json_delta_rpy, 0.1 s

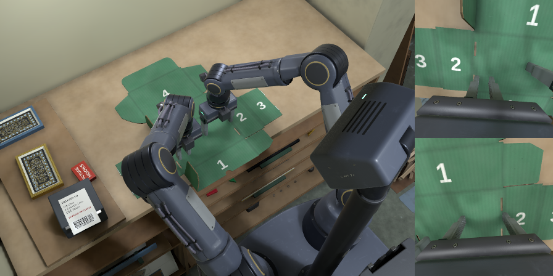R 519 -63 15, 1 0 -100, 0 -100 0, 85. L 481 88 30, -1 0 -100, 1 -100 0, 22. Base. Camera -183 433 1239, 46 -30 -83, -55 -83 -1

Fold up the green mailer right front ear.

{"left": {"position": {"x": 10.6, "y": 8.2, "z": -1.1}, "rotation": {"roll": 0.0, "pitch": -0.3, "yaw": 0.0}, "grip": 0.50}}
